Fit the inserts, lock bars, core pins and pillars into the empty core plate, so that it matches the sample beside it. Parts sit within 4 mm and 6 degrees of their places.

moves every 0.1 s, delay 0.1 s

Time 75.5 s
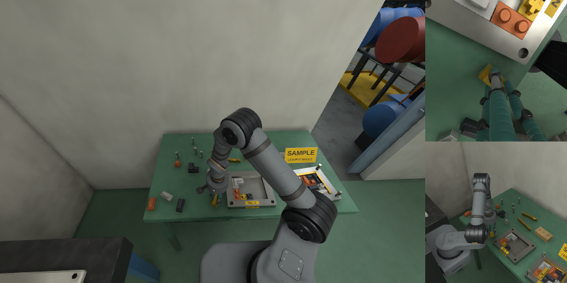C546 R503708351500600500595500470030e518578337

R532471514500491500500
R542477518499489500500
R545482520500488500500
R547485521500487500500
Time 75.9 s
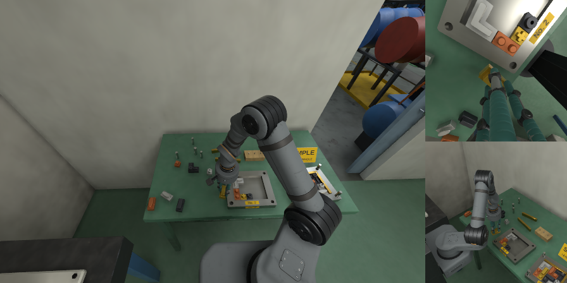C546 R515695356500600500598500481030e531568336

R546487520500487500500
R541497519500488499500
R533509516501490499500
R518518509
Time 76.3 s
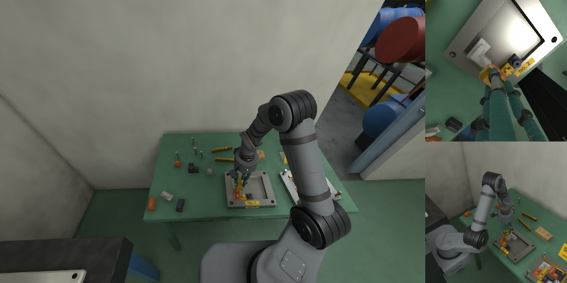C546 R534691366499600499600501500030e546566339

R505522502500498500500
R500519499
R499514499
R499507500
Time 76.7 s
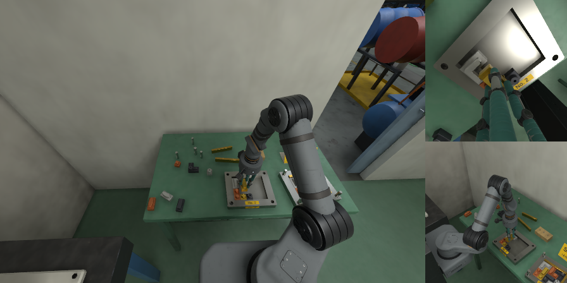C546 R540700368500600499600500506030e549573344

R500504500
hold
hold
hold
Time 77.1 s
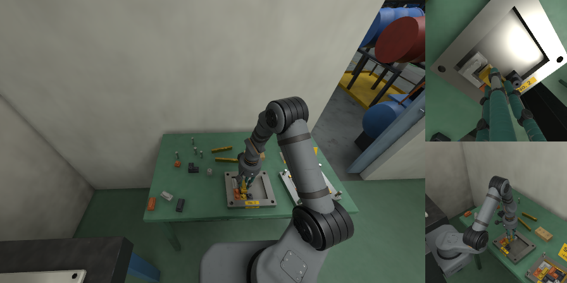C546 R539703368500600500600500506030e548575346

hold
R500501500
R500503500
R500504500
R500504499
